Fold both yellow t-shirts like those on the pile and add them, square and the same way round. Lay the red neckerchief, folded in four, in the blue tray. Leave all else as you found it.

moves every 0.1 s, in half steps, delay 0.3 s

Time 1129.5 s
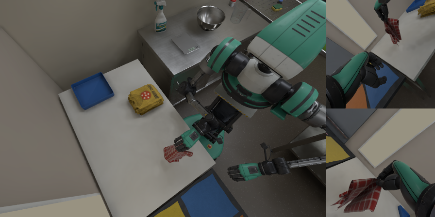C564 R532715291452585479442451435000t515540625i519552626m504548626r487547622l472549609e547724391 L606729269475597495595526516029t515475624i521432626m504431625r487431622l473430609e721665292

B528481530
B522485523
B514490516
B507495508
hold
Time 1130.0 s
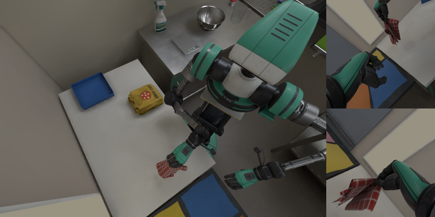C564 R525715274455585473450451428000t514540625i519552626m504549626r487547622l472549609e527724375 L601729261475597492593526527029t515475624i521432626m504431625r487431622l473430609e712665298

hold
hold
hold
hold
hold
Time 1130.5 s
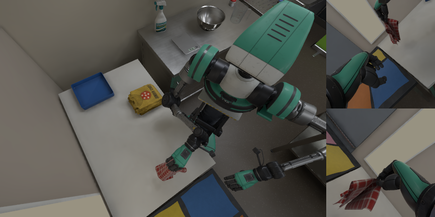C564 R525715272455585472452451427000t514540625i519552626m504549626r487547622l472549609e525724373 L601729261475597491592526529029t515475624i521432626m504431625r487431622l473430609e711665299

hold
hold
hold
hold
hold
